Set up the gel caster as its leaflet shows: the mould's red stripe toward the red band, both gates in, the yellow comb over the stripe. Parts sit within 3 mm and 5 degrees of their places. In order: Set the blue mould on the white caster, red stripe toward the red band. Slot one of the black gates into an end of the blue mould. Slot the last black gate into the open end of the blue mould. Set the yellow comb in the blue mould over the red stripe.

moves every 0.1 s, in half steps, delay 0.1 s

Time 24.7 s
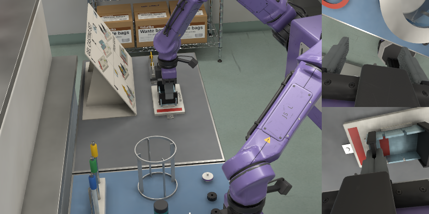C534 R498752631500600500492500600005e539627606 L533709420500600500471500596094e587618472

hold
R500502500500500500513
hold
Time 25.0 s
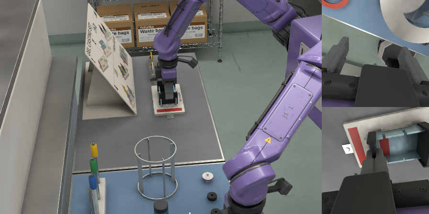C534 R498752631500600500492500600005e539628606 L533709420500600500471500596094e587618472

hold
hold
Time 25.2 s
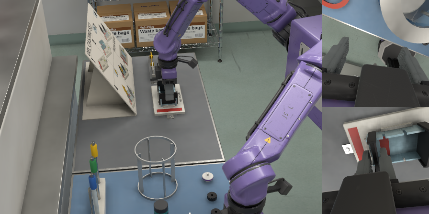C534 R498752631500600500492500600018e539628606 L533709420500600500471500596094e587618472

R500494500
R500474500
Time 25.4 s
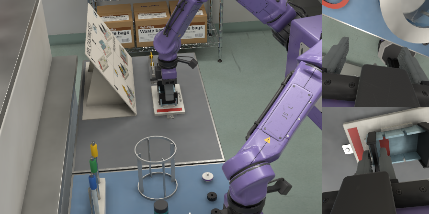C534 R498752631500600500492500600018e539628606 L532709420500600500471500596094e587618472

R499448504500502500500
R496422524500512500500
